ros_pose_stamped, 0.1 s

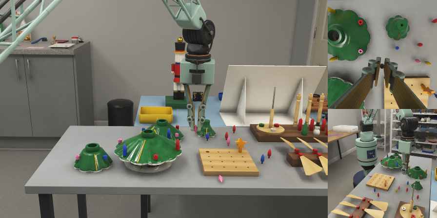R 890 -95 84, 2 0 -100, 46 -89 1, 11. Base. Camera -134 -677 513, 78 55 -30, 58 -81 1
pose: {position: {x: 0.8896, y: -0.0948, z: 0.0838}, orientation: {x: 0.972, y: 0.234, z: 0.008, w: 0.004}}
gripper: {position: 0.0106}
base: {forward: 0.0000, left: 0.0000, turn_left: 0.000}

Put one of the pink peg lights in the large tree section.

pose: {position: {x: 0.8478, y: -0.0710, z: 0.1048}, orientation: {x: 0.956, y: 0.293, z: -0.001, w: 0.000}}
gripper: {position: 0.0000}
